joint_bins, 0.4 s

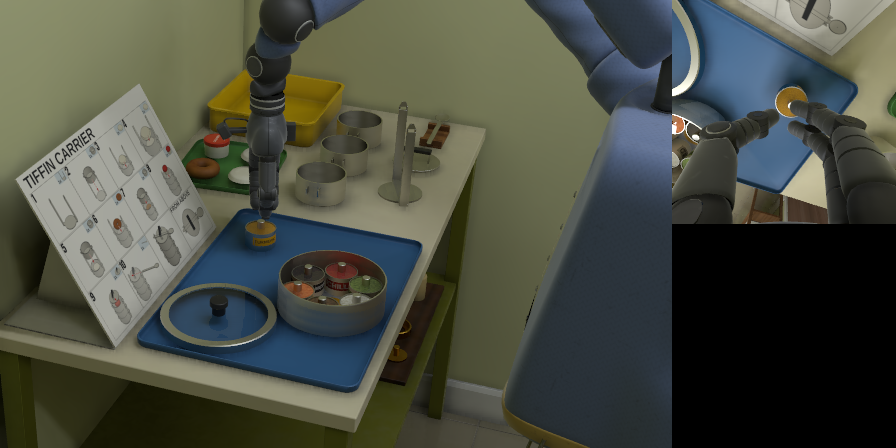R joints 123 24 -122 109 -64 23 -135, 723 -76 96, -1 0 -100, 60 -80 -1, 12, tips 0 -18 176, 15 17 178, -15 16 178. Torso joints 555. Camera -228 1413 1011, 42 -77 -47, -86 -50 6

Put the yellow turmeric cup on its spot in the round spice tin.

128 127 127 125 127 127 127 19 128 128 128 128 128 128 128 128 128 128
